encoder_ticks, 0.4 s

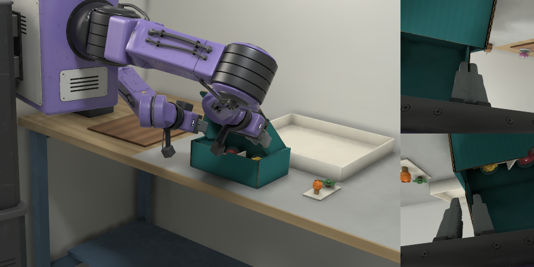R joints 80 79 67 133 -160 -51 97, 492 -236 127, 78 18 -59, -21 98 1, 20. L joints 59 4 77 100 -130 -143 165, 458 -43 113, 90 22 -38, -24 97 -2, 2. Torso joints 794. Base. Camera -554 -1283 614, 60 74 -31, 78 -62 5
2963,2942,2812,3565,223,1472,3151,20,2722,2096,2920,3190,569,426,3927,2,794,0,0,2048

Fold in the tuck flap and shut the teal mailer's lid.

3075,3030,2812,3538,550,1591,2646,20,2722,2095,2919,3188,568,424,3929,0,794,0,0,2048
